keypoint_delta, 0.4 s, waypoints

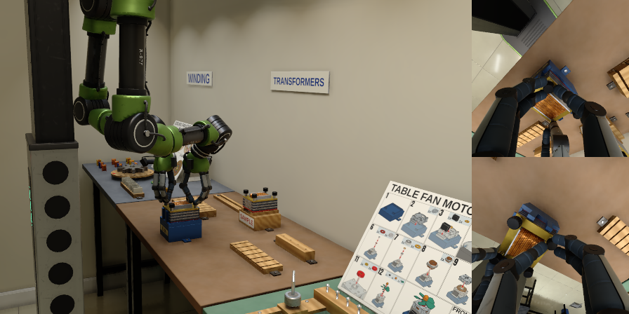R -125 391 1437, -1 100 -5, 91 -1 -41, 8, tips 0 -13 145, 12 12 146, -12 12 146. L -221 392 1460, 4 100 -3, 38 1 93, 8, tips 0 13 145, 12 -13 147, -12 -12 147. Base. Camera 1340, 0 17 98, 100 -2 0

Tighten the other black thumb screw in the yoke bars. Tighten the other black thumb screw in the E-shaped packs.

R506499498514501515470501499t500509497i500493498m500493498 L505500501500499472482499516t500491496i500508497m500506497 B500500500
